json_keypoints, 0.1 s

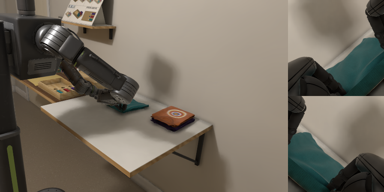R 513 -67 812, 40 13 -91, 91 10 41, 0, tips 13 33 105, 19 45 106, 3 45 107, -11 39 102, -23 40 92. L 513 50 811, 40 -14 -91, -91 11 -41, 0, tips 11 -36 104, 18 -43 106, 3 -42 106, -11 -38 102, -24 -40 91. Base. Camera -352 -1037 1385, 69 63 -35, 69 -72 7
{"right": {"points": [464.9, -83.1, 920.6, 503.7, -68.1, 807.5, 521.8, -66.2, 815.8], "thumb": [13.4, 32.6, 104.8], "index": [18.6, 44.6, 106.3], "middle": [2.6, 44.6, 107.5], "ring": [-10.5, 38.7, 102.5], "little": [-23.5, 40.0, 91.6]}, "left": {"points": [465.7, 66.4, 920.2, 504.1, 50.7, 807.1, 522.2, 48.5, 815.3], "thumb": [11.4, -36.5, 103.8], "index": [18.2, -43.2, 105.8], "middle": [2.9, -42.2, 106.0], "ring": [-11.0, -38.5, 102.5], "little": [-23.6, -39.9, 91.5]}, "base": [0.0, 0.0, 0.000]}

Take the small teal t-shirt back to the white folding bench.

{"right": {"points": [461.4, -83.3, 915.9, 499.3, -67.8, 802.7, 517.5, -65.9, 810.8], "thumb": [19.3, 73.2, 78.3], "index": [14.7, 19.2, 92.9], "middle": [4.3, 27.8, 97.9], "ring": [-10.4, 39.0, 102.3], "little": [-23.4, 40.0, 91.6]}, "left": {"points": [461.4, 66.3, 916.1, 499.4, 50.1, 802.9, 517.5, 48.0, 811.1], "thumb": [19.2, -74.0, 77.6], "index": [14.9, -18.0, 91.8], "middle": [4.1, -29.1, 98.4], "ring": [-11.0, -38.4, 102.5], "little": [-23.5, -39.9, 91.5]}, "base": [0.0, 0.1, 0.000]}
